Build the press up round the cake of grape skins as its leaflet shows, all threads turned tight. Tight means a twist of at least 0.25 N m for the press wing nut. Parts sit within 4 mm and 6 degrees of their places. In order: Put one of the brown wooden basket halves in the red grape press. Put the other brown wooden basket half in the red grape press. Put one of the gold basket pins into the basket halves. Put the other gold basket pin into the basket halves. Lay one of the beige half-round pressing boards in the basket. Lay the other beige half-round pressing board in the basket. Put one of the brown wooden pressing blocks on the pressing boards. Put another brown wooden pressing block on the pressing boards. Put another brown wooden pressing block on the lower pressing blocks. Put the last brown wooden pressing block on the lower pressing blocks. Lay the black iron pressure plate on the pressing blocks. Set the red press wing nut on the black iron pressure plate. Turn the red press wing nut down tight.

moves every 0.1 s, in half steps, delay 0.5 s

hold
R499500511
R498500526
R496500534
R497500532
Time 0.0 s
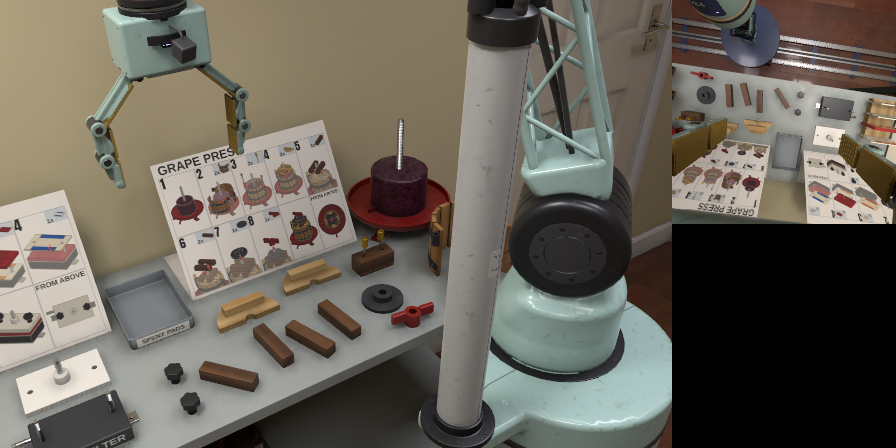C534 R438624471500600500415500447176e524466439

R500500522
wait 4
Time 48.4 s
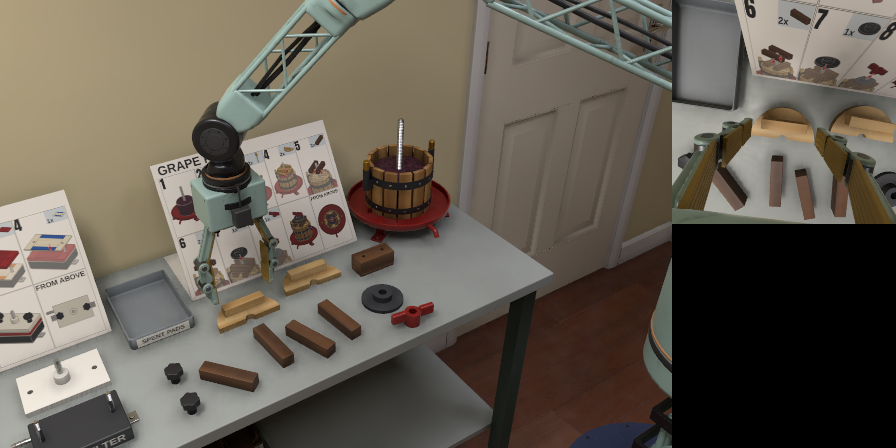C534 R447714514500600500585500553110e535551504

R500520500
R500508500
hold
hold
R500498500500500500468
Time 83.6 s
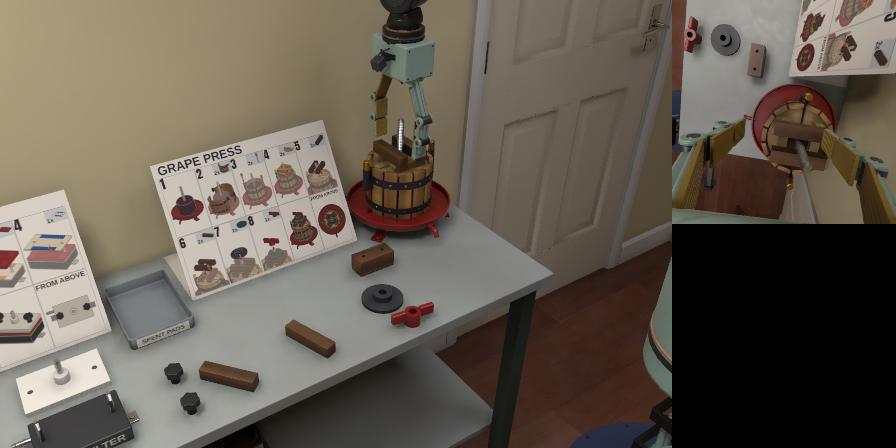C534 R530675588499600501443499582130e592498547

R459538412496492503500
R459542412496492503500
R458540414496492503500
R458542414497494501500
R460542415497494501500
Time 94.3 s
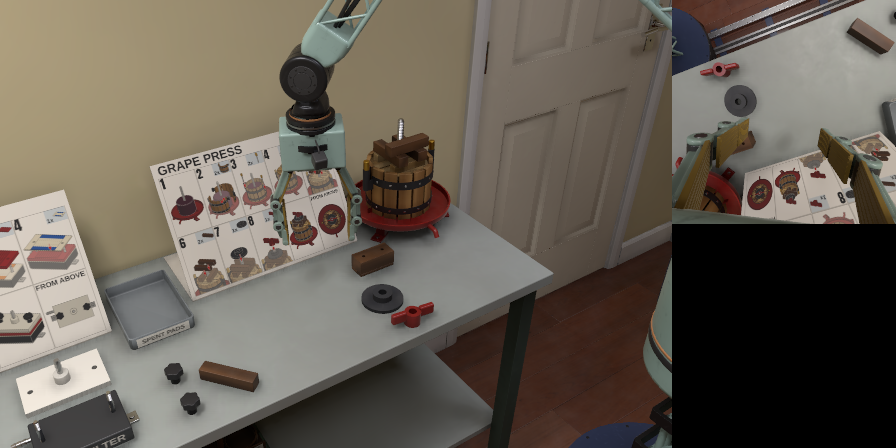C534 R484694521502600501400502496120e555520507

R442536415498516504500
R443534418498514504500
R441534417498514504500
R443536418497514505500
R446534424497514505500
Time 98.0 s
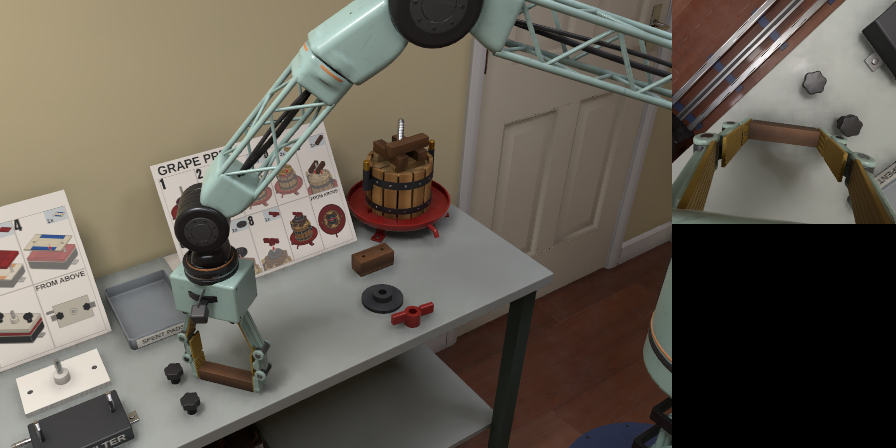C534 R445729466500600500405500532109e530562474

R501466503
R507440513500498500500
R514426525501496498500
R530432553499492497500
R539450578499488497500
R544464591499486497500
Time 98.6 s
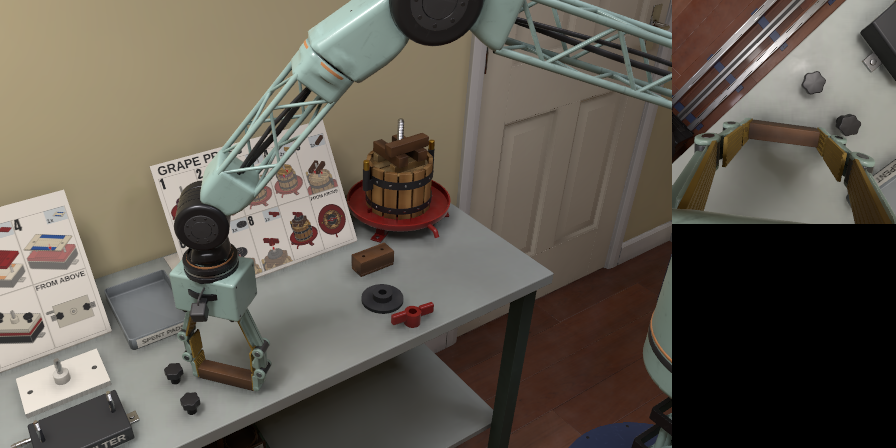C534 R445725466500600500405500532109e531559474

R544462596500486496500
R541464597502486496500
R539464597502486496500
R537464597502486496500
R535464600502486496500
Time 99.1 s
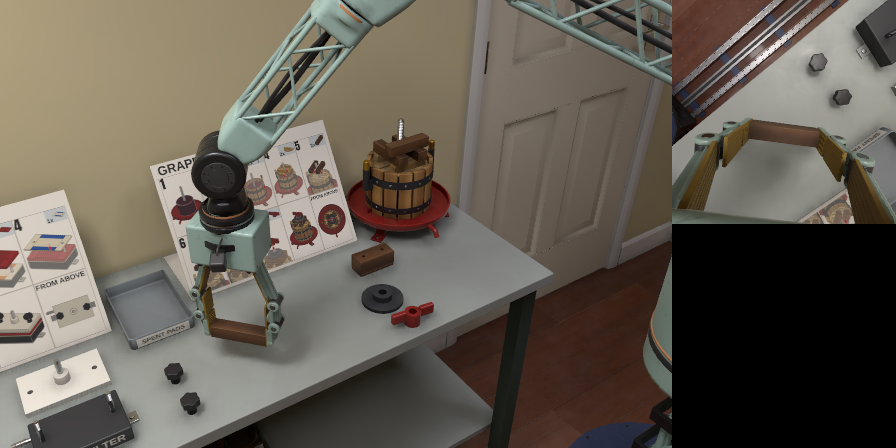C534 R454709482498600499403499523109e539542485

R535466600502486496500
R531464600504486497500
R531464600504486497500
R528464601502484496500
R528464601502484496500
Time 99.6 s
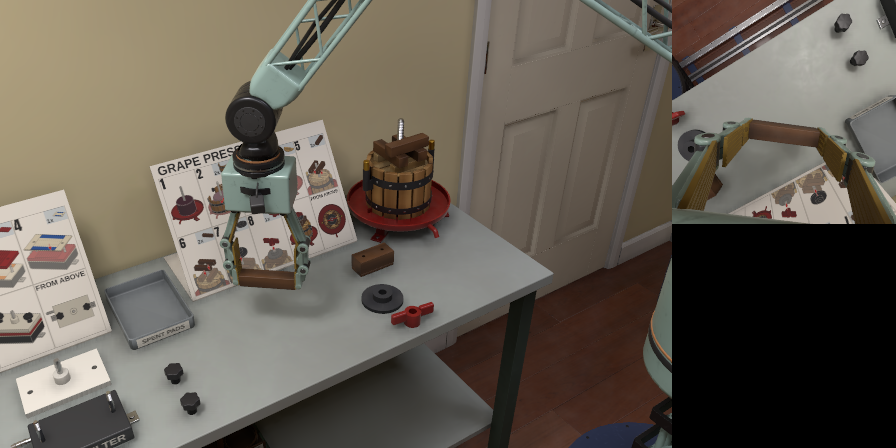C534 R465699509499600499400499509109e547530502

R526466600501486498500
R526464600503488499500
R528462601503486499500
R531464600503486499500
R531466600503486499500
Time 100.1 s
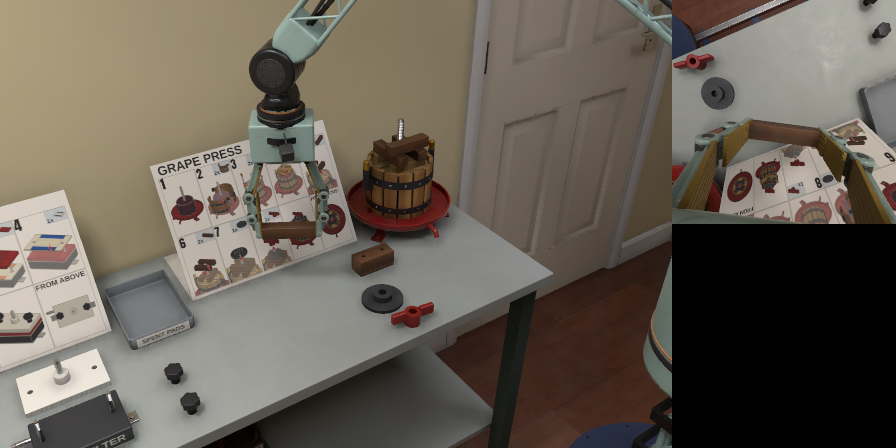C534 R473689536500600499400500494109e555522518

R534464597503486499500
R539464596504486497500
R542464595504486497500
R546466592501486498500
R555466588501486498500
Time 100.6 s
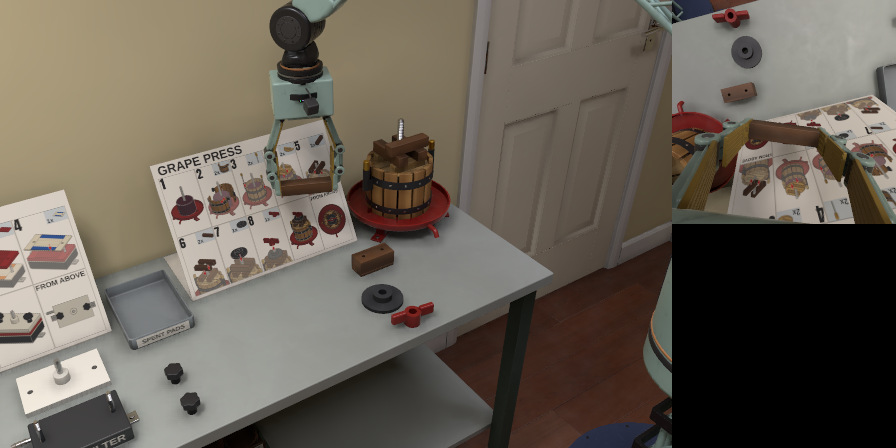C534 R482679564499600499402499481109e565517533

R560468586503486499500
R570476580503486499500
R577488574501486498500
R583504566501486498500
R587520559502486496500
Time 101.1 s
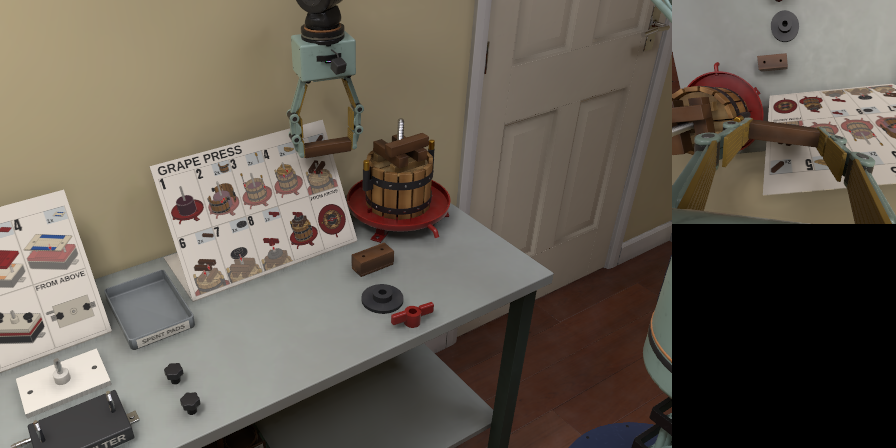C534 R494669590500600499406499467109e576512546

R584528546502488496500
R576530536502490496500
R555524521502492496500
R533514510
R514506503502498496500
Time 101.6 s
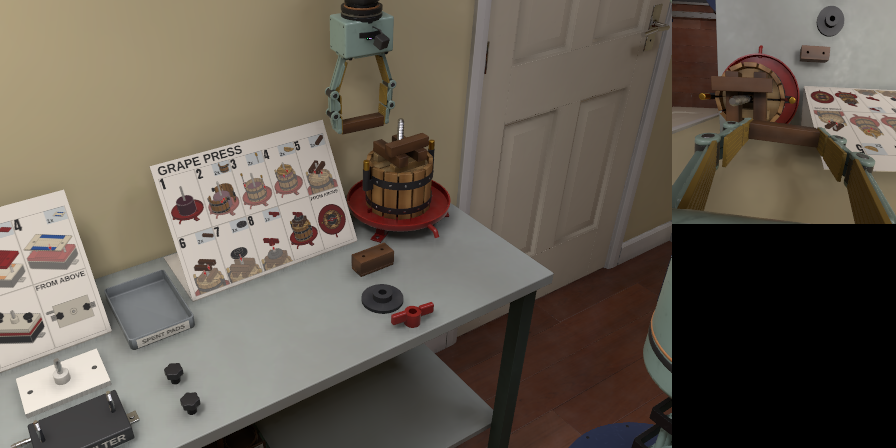C534 R516668609499600499411499454109e588506557

hold
R500500500
hold
R501502498
R504510491
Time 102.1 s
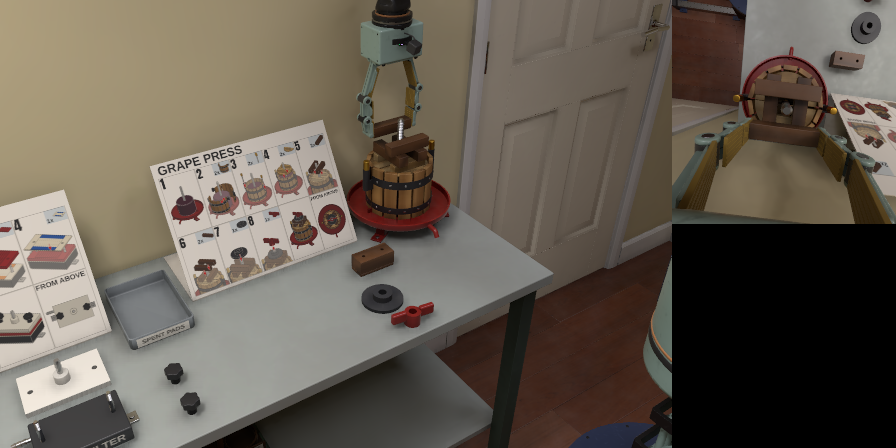C534 R529674615500600500414500448109e593506561

R510518485499500502500
R508522488
R504520493
R502512496
R500504500500500500515
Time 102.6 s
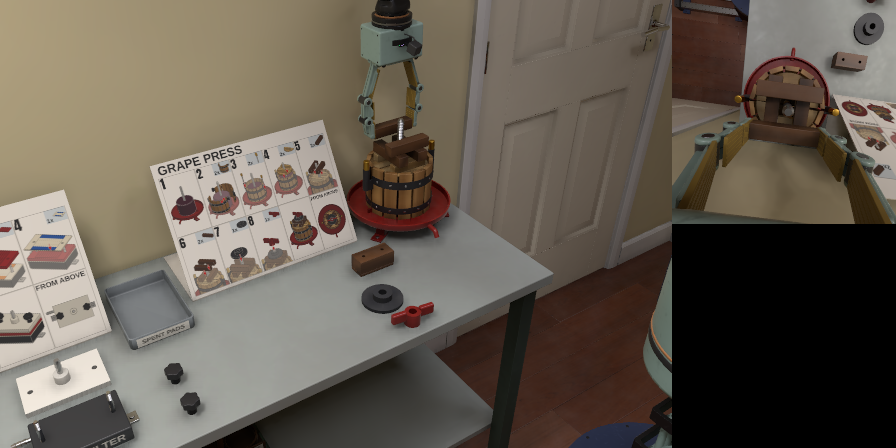C534 R530675614501600500414501448109e592506561

hold
hold
hold
hold
hold
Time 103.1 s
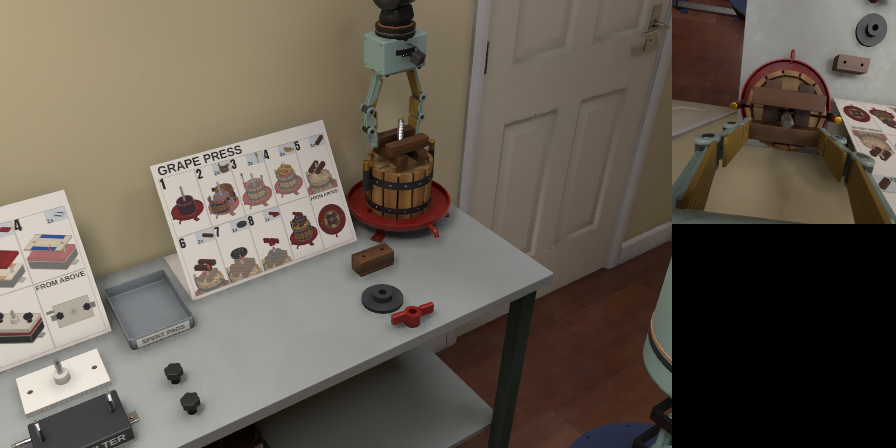C534 R531679612500600500414500448109e592507562

R500484500
R501466498
R507446490
R512440479500500500460
R523458453500500500460
R532484427498500499460
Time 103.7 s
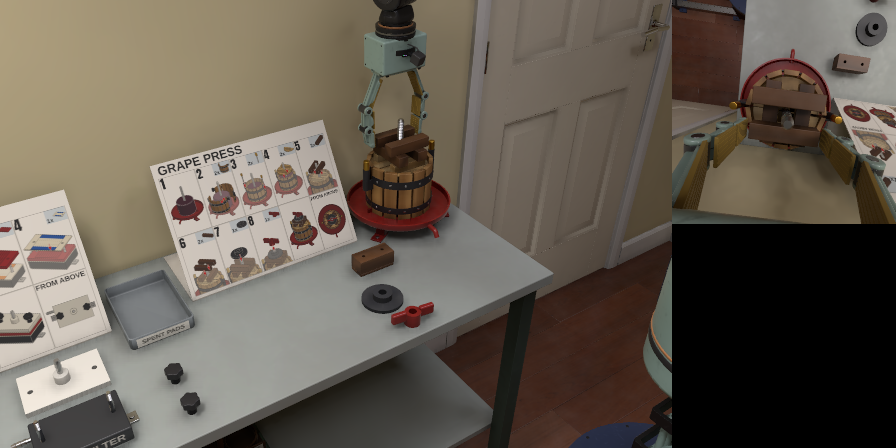C534 R531678612500600500414500448124e592506561

R527502406499500497460
R516510396499500497460
R502528398498500499466
R488546407
R479558411
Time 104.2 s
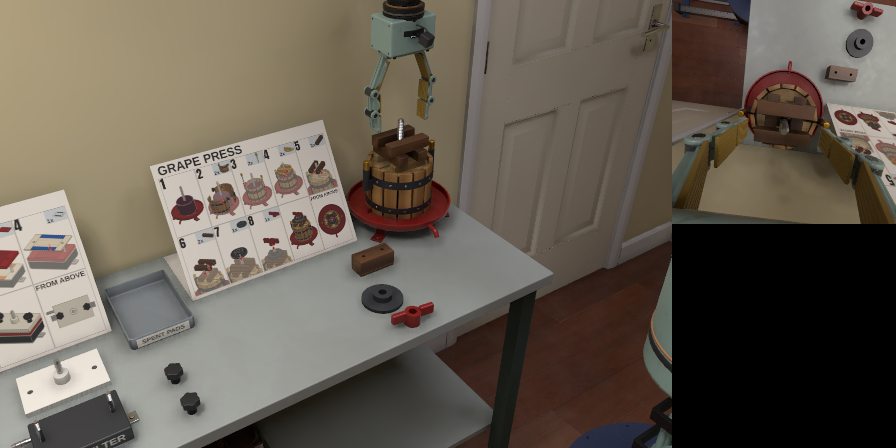C534 R535666602499600500414499448111e600496552

R476562414
R474564418
R471564419
R470564418
R472564417
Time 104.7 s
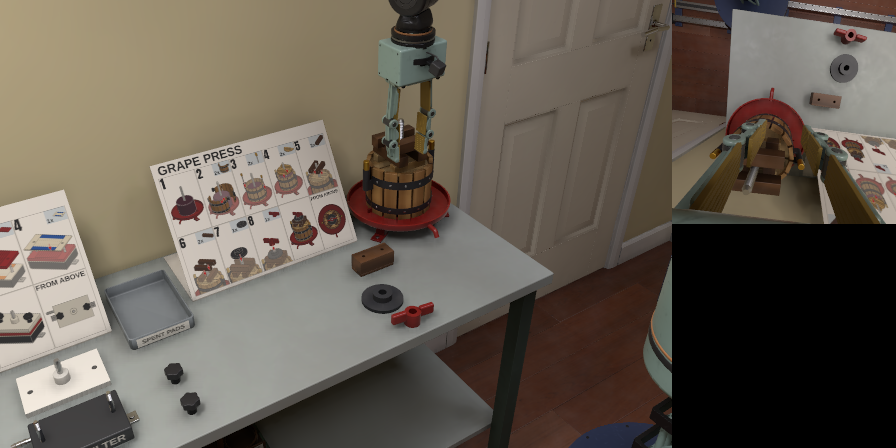C534 R535675575500600501414500449063e593494540

R472564417
R475564416
R478564415
R479562416
R483558422
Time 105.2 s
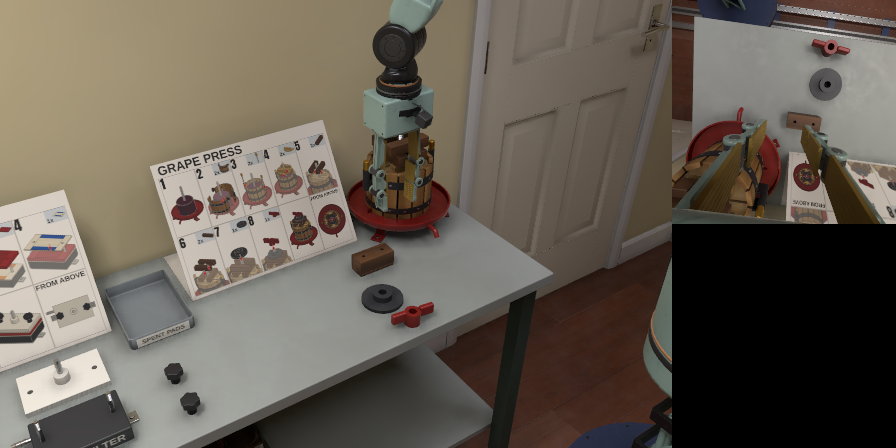C534 R527693553501600501414501449063e577504531

R487552431
R494536450
R497522470
R500510487
hold
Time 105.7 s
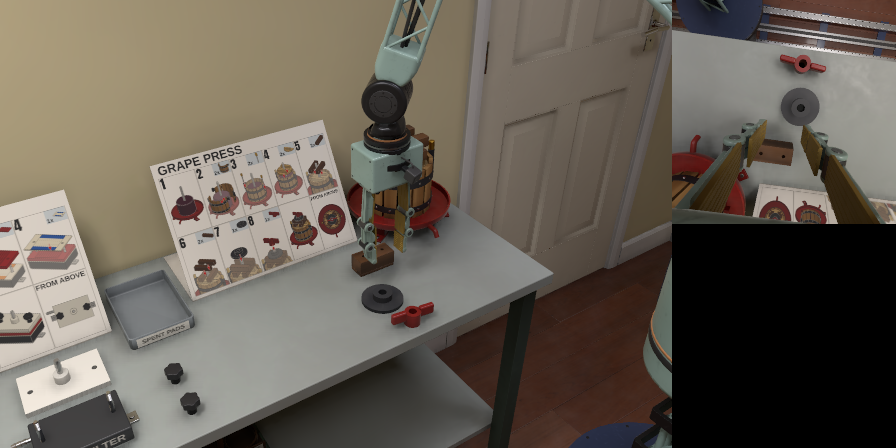C534 R521710530501600501414501448063e561516519

hold
R500500500500500500500
hold
hold
R499508502
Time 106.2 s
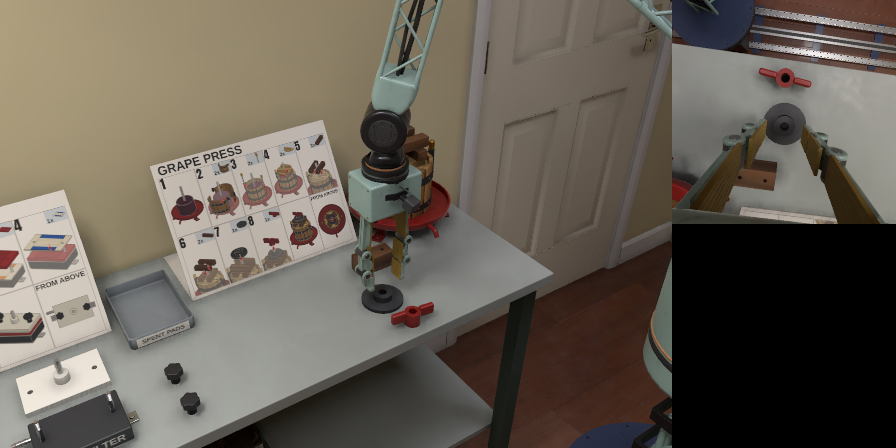C534 R520716522500600500414500448063e557520514

R497520501
R498536499
R500542500
R500534500
R500520500
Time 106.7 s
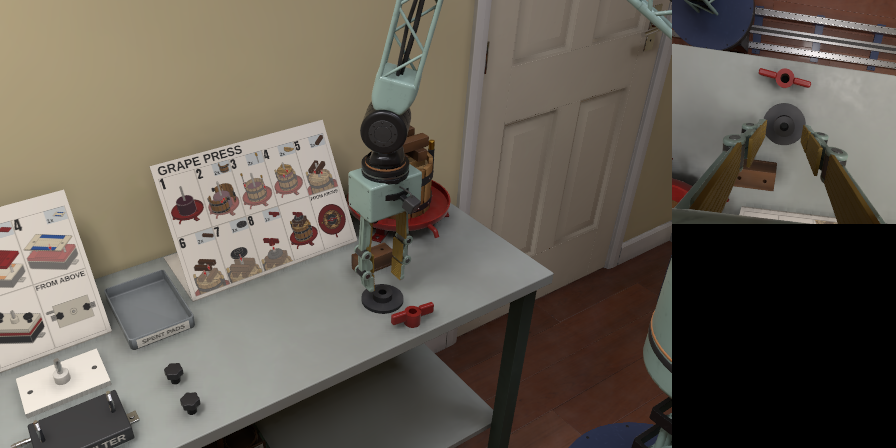C534 R520717522500600500414500448063e556520514

R500508500
hold
hold
R500500500498500499467
R500500500
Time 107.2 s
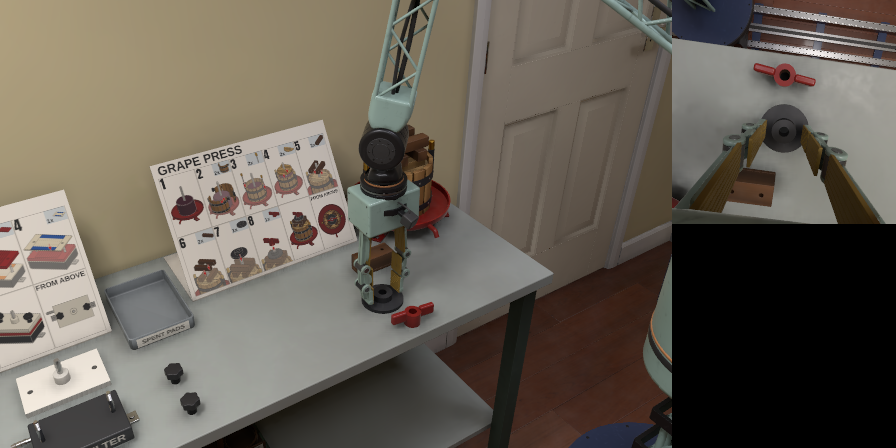C534 R520725522500600500414500448063e551527516

hold
hold
hold
hold
hold
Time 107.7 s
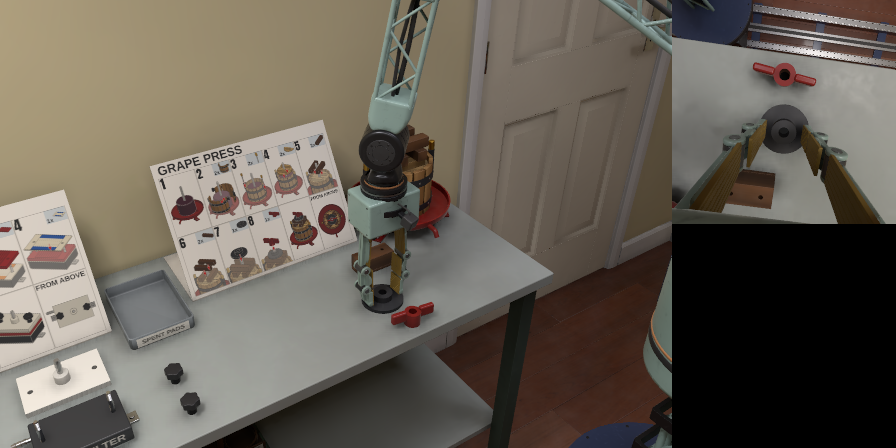C534 R520726522501600500414500448060e551528516

hold
R500486500
R501468503
R504440515
R504418533
R510414552500500500500
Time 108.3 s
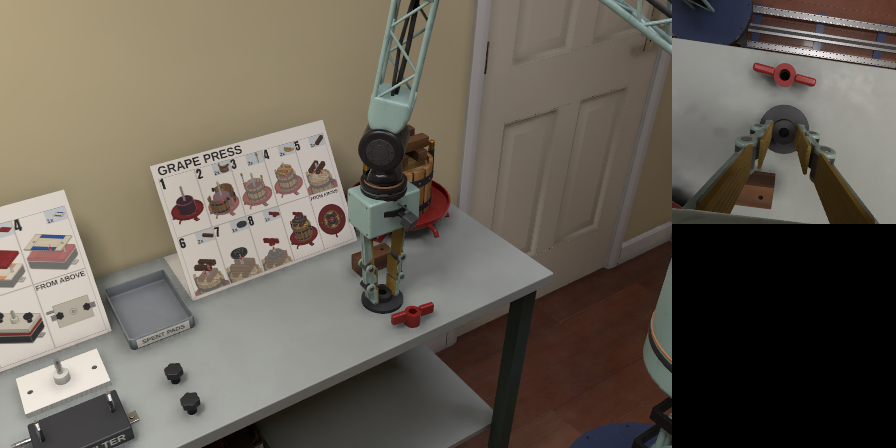C534 R520726522500600499414500448040e551528516

R512422566
R512428575
R512426575
R512426575
R512426575
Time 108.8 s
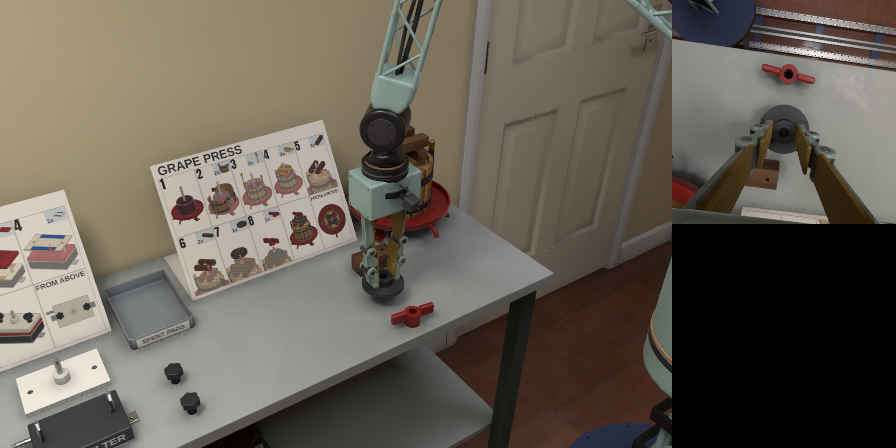C534 R520712527500600500414500448039e562515519

R512426575
R513426573
R513428573
R512426575
R512428575
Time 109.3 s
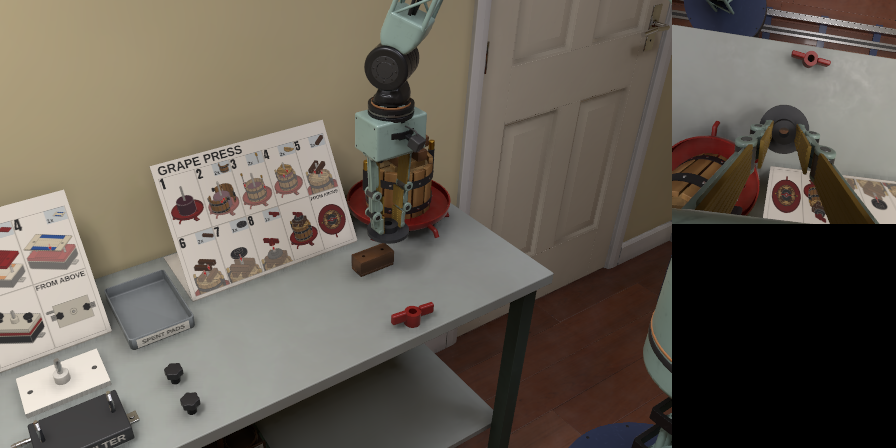C534 R524692547500600499414499448039e578502529

R512428575
R511430577
R514432580
R513444587
R514460589
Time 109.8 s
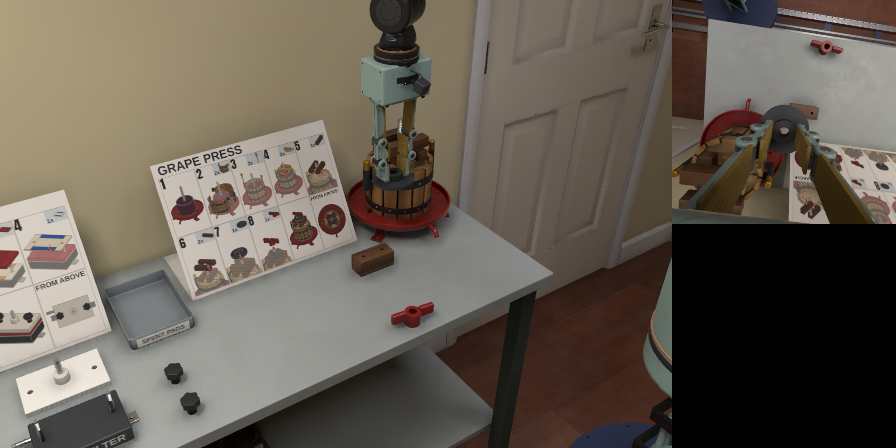C534 R528672568500600499414499448039e593493536

R514484588
R513504578
R510510556
R505508534
R502504514
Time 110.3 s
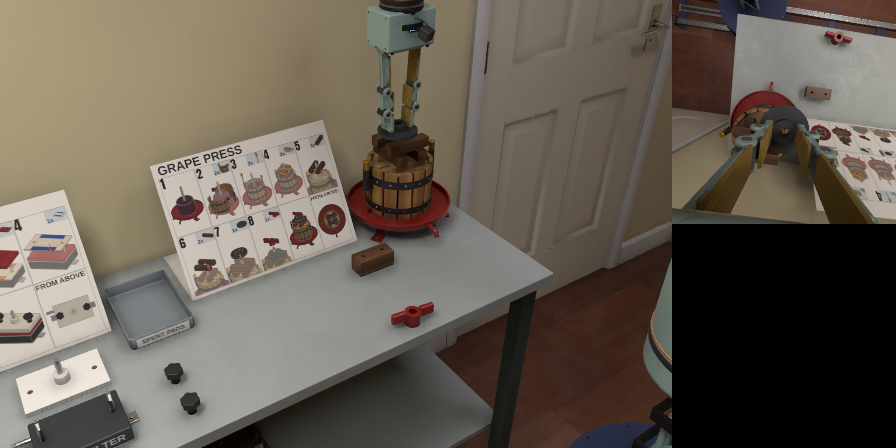C534 R532655590500600499414499448039e603489543

R499500502
hold
R499496497500498500500
hold
hold
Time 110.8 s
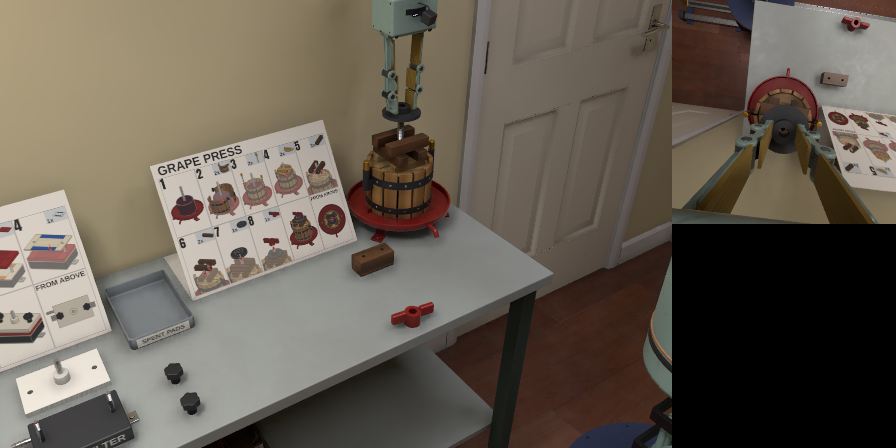C534 R535656606500600499414499448039e603493551

R500508500
R498518499
R498524499
R500526500
R500536500500500500500
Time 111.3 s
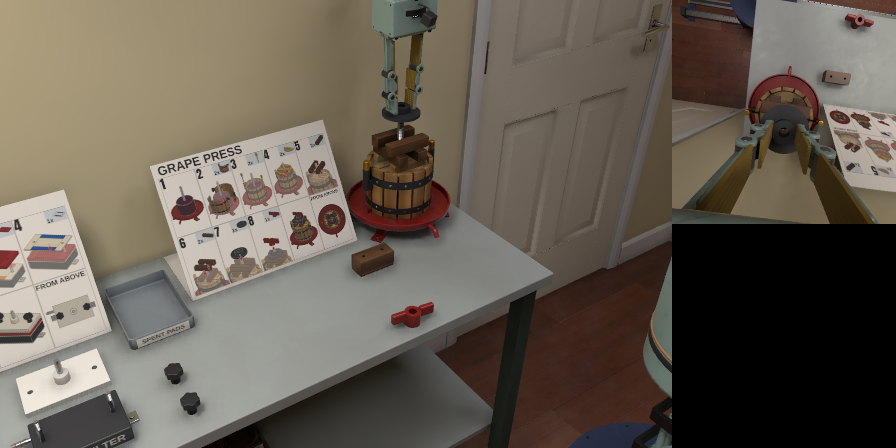C534 R534656606500600500415500448039e603493551

R500542500
R500534500
R501520498
R501508498
hold
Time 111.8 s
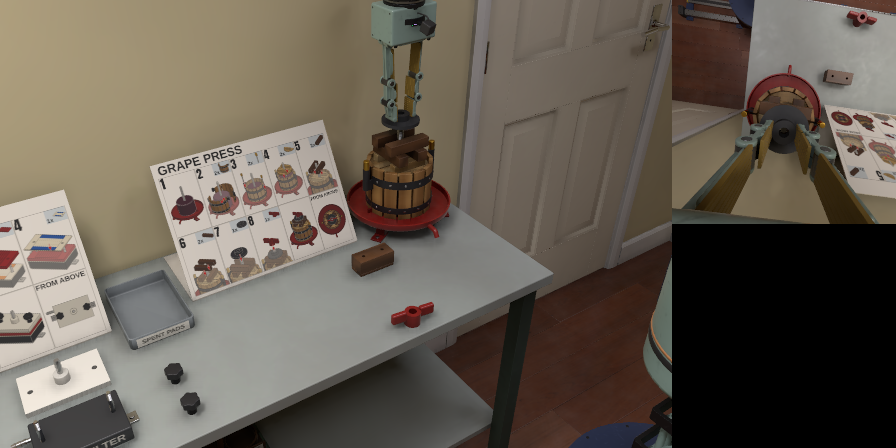C534 R534662606500600500415500448039e600496554

hold
R500502500500500500516
hold
hold
hold
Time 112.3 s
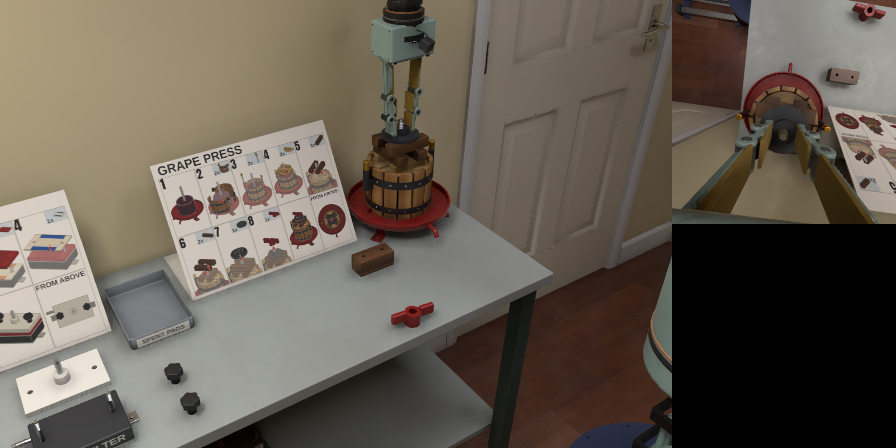C534 R534669606500600499415500448039e597499555

R500496500
R500484500
R501468498500498500500
R500450487500486500500
R501440471498472499540
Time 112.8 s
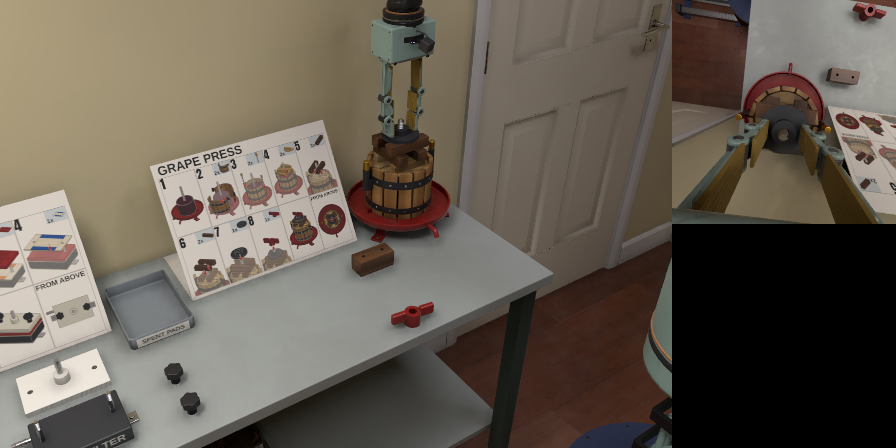C534 R534669606500600499415500448056e597499555

R499454444498452499540
R501480418500434500540
R499508403501426498540
R501524400499426497539
R500542406498426499500
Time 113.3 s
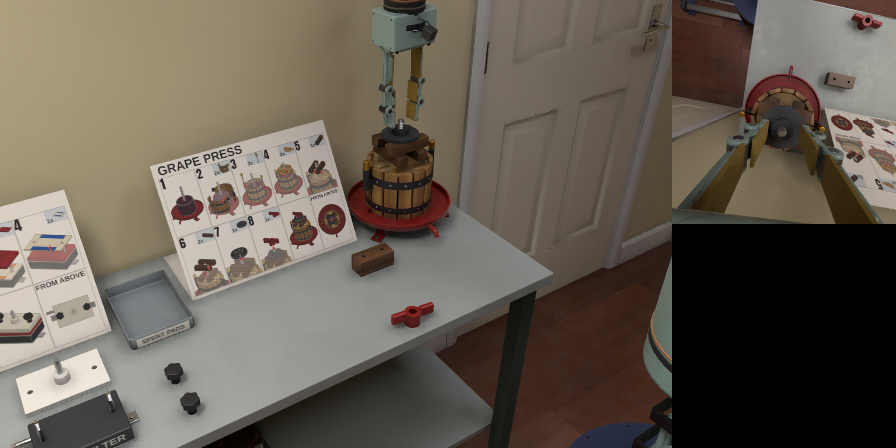C534 R534659603500600500421500439056e602493550

R502554411496426498500
R503560414496426500500
R500562415496428500500
R501560413497428501500
R501560413497428501500
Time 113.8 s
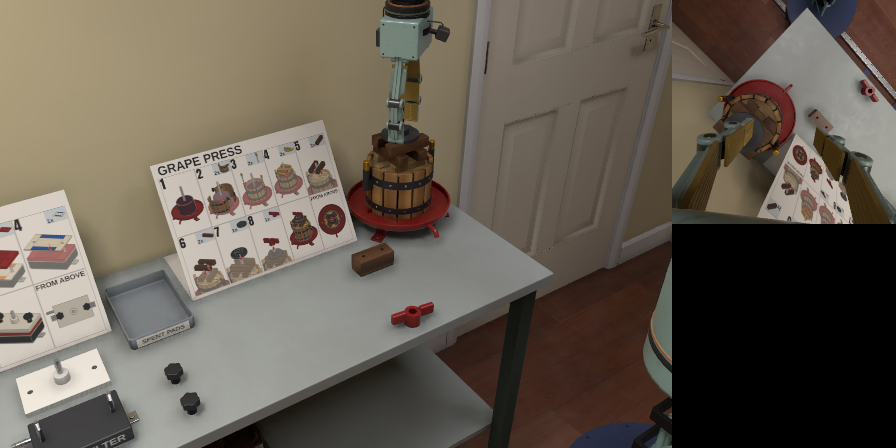C534 R534662578500600501478501402116e600488537

R500562415497428501500
R500560415497426501500
R501560413497426501500
R501560413497428501500
R500560415497428501500
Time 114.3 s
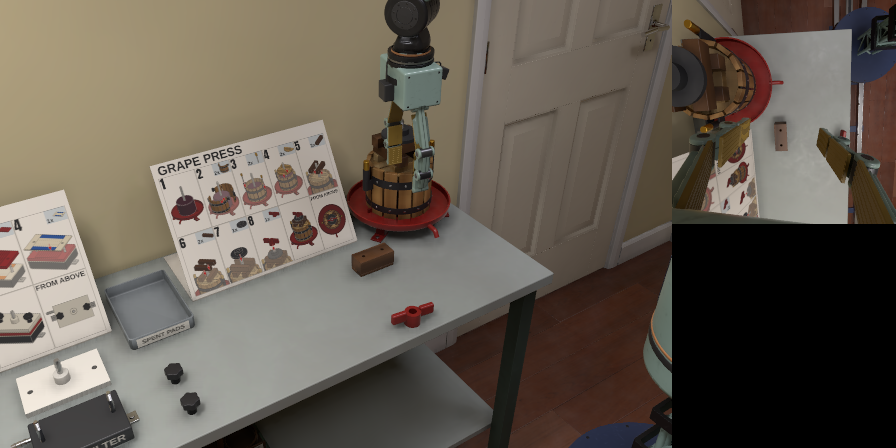C534 R534679554501600501547501412116e589493528

R500560415497428501500
R500560415496428500500
R502558416496428500500
R501556422497434501500
R501548431497442501500
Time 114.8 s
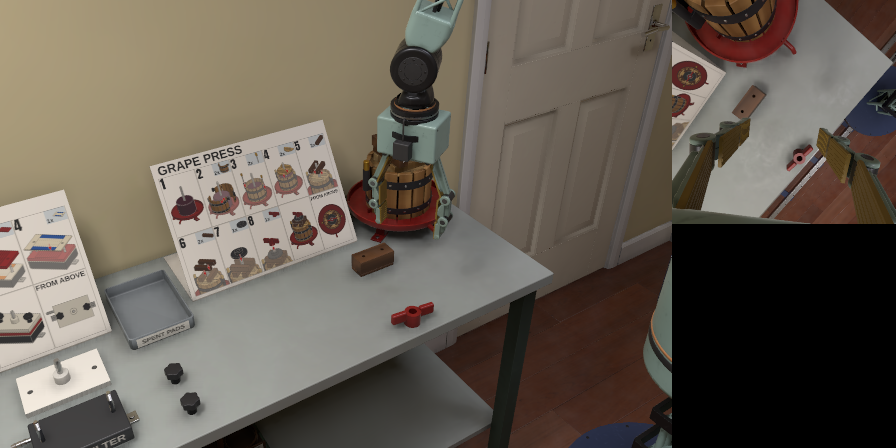C534 R534696530500600502594500465116e575501517

R500534451497458501500
R501520471497476501500
R502508487
R500502496497498501500
R500500500
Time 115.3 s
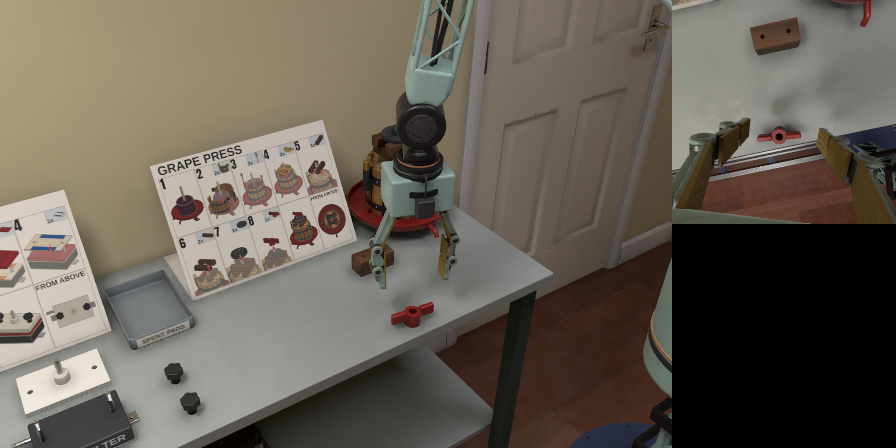C534 R534711508500600502595499530116e562512503

hold
R500502500
R500512500
R500524500
R500542500498500499500
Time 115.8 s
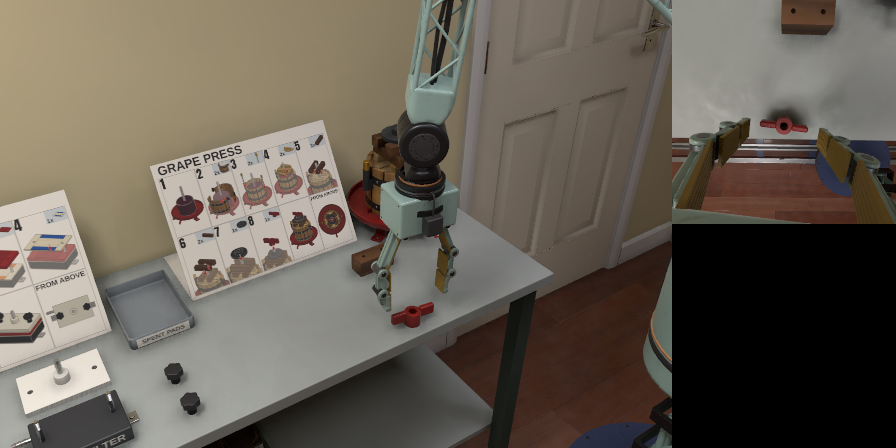C534 R534714504500600501591500541116e559514501

R500550500
R497542501
R500526500
R500510500
R500504500
